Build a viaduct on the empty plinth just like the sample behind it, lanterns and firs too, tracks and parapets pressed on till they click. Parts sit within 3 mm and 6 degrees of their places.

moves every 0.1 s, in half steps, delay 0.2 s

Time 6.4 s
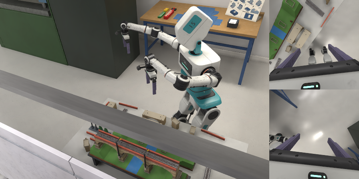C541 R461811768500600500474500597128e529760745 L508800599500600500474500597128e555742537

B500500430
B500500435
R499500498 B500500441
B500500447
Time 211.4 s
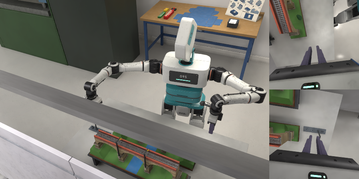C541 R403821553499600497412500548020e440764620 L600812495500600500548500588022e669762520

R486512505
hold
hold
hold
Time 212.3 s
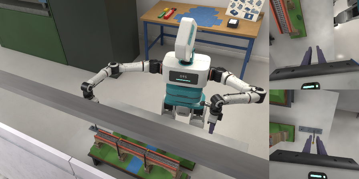C541 R398824556498600498412500548020e440765620 L600812495500600500548500588022e669762520

R499544498
R499536498
R498526501
R500514500
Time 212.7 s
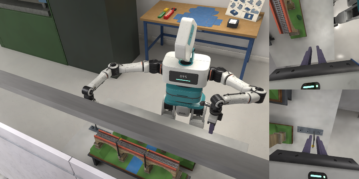C541 R398833556498600498412500548020e440767620 L600812495500600500548500588022e669762520

hold
R500500500
hold
R500500500500500500494
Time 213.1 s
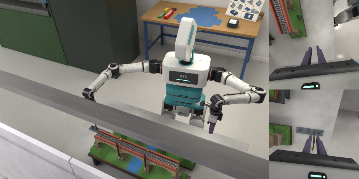C541 R398837556498600498412500548020e440768620 L600812495500600500548500588022e669762520

R500500500
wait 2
R500500500500500500495
hold
R500500500500500500497
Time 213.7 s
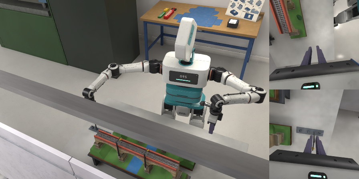C541 R398837556498600498412500548007e440768620 L600812495500600500548500588022e669762520

hold
hold
hold
R500478500
R503456498
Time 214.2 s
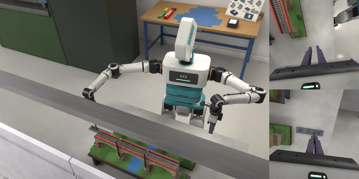C541 R398837556498600498412500548005e440768620 L600812495500600500548500588022e669762520

R519442488
R538440474
R557450456
R576464445
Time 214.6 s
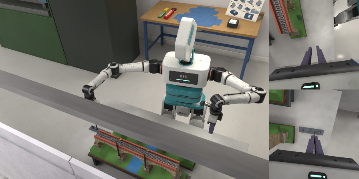C541 R401827554498600497412500548005e440767620 L600812496500600500548500588022e669762520

R585478440
R587484439500500497500e507484462
R589484442502500496500
R590484444
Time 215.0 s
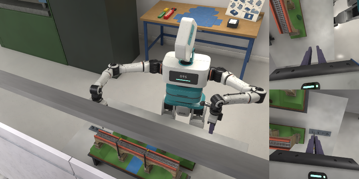C541 R417820542498600498412499548005e441764615 L600812495500600500548500588022e669762520

R592486445
R590486447
R591484448502500499500
R593484450
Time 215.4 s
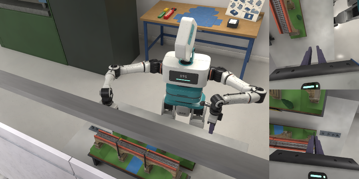C541 R437816529499600499412500548005e443761605 L600812495500600500548500588022e669761520

R594484451
R595484453
R595484456e533482445
R591486461502500499500e536482448
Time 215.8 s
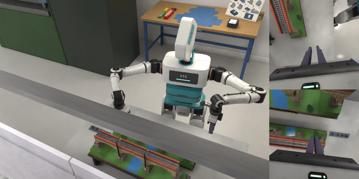C541 R458813518499600500412500548005e448759593 L600812495500600500548500588022e669761520

R581490474e530488457
R568496491
R546506505
R527514512
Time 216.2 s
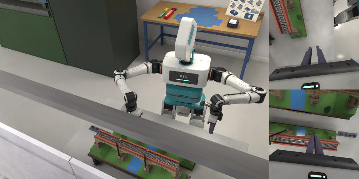C541 R477810511499600501412499548005e455756582 L600812495500600500548500588022e669761520

R512512509
hold
hold
R500504500
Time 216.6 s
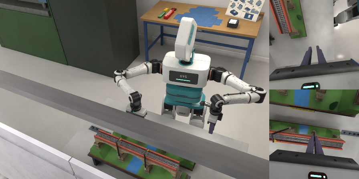C541 R482812512500600500412500548005e455756581 L600812495500600500548500588022e669761520

R500508500
R498512501
R498516501497498500500
R501526502496498501500
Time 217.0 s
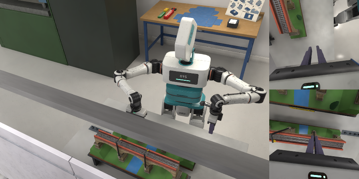C541 R482813512500600500412500548005e455757581 L600812495500600500548500588022e669761520

R502532503497500502500
R501522502
hold
hold
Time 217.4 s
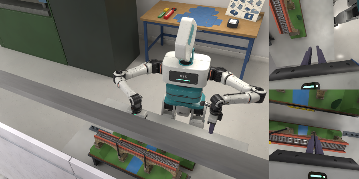C541 R482819513499600498412500547005e454759583 L600812495500600500548500588022e669761520

R501502502500500500515
hold
hold
hold
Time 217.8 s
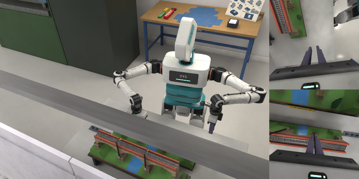C541 R482819513499600498412500548006e453760583 L600812495500600500548500588022e669761520

hold
hold
hold
hold
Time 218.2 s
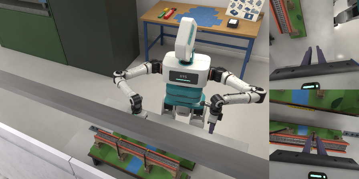C541 R483820513499600498412500548020e453760583 L600812495500600500548500588022e669761520

R500478500
R500460500
R501450502
R503454508
R516462531
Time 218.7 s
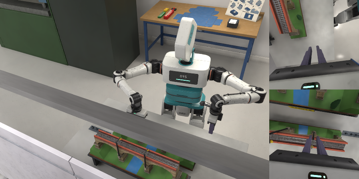C541 R483816513499600498412500548020e454758583 L600812495500600500548500588022e669761520

R530474560
R541482577
R544490585502500499500
R547494588503500498500e482492539
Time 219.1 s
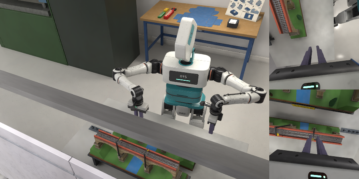C541 R486807520499600498412500548020e452755586 L600812495500600500548500588022e669761520

R547496588e487492532
R547496585504500499500e489490528
R543496580e491490524
R538496569503500498500
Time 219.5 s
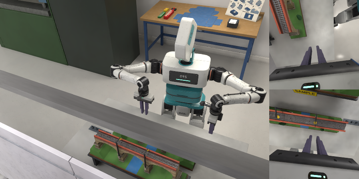C541 R495805536499600498412500548020e448753595 L600813495500600500548500588022e669762520

R532496559503500498500
R523498543
R516500528
R509500516
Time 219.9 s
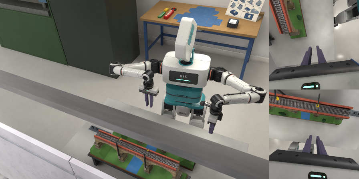C541 R505804554499600499412500547020e447752600 L600812496500600500548500588022e669761520

hold
hold
hold
hold
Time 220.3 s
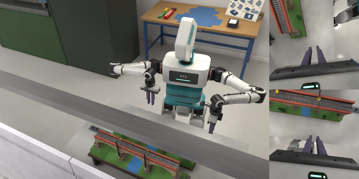C541 R507804558500600500412500547020e446751600 L600812495500600500548500588022e669761520

hold
hold
hold
hold
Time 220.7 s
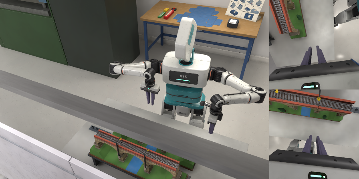C541 R507804558500600500412500547020e446751600 L600812495500600500548500588022e669761520

hold
hold
hold
hold
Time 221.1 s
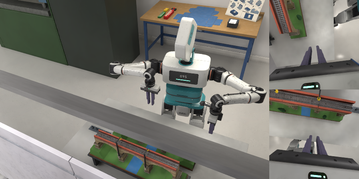C541 R507804558500600500412500547020e446751600 L600812495500600500548500588022e669761520

done
